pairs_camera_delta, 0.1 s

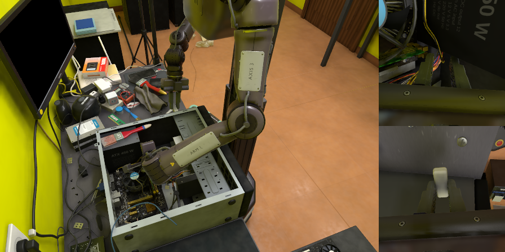R -64 -86 1180, -3 94 35, 92 -11 38, 18. L -161 107 1056, -24 -4 97, -22 -97 -10, 24. Base. Camera 901, 0 -70 -72

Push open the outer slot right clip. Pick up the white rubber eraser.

R: position x=-19 y=-21 z=-15 rotation rx=-2.5 ry=-20.0 rz=-7.7 grip=-9 | L: position x=+0 y=+4 z=+2 rotation rx=-0.1 ry=+0.0 rz=+0.0 grip=+1
